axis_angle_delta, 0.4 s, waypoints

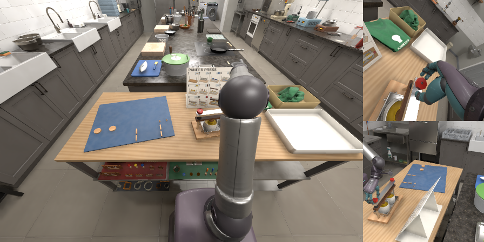R 571 -221 1039, 0 1 -100, 2 -100 -1, 45, tips 16 16 124, 24 76 125, 4 75 125, -10 39 60, -22 41 54. Base. Head 0 48. Camera 21 154 1511, 67 0 -74, 0 -100 0

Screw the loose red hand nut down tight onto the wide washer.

position: 0.0 0.2 0.0; rotation: -0.01 -0.01 1.00 53.2; gripper: 4.3; thumb: -0.1 0.2 0.0; index: -0.1 -0.1 0.0; middle: 0.1 0.0 0.0; ring: 0.0 0.0 0.4; little: 0.1 -0.2 0.6
base: 0.0 0.0 0.0
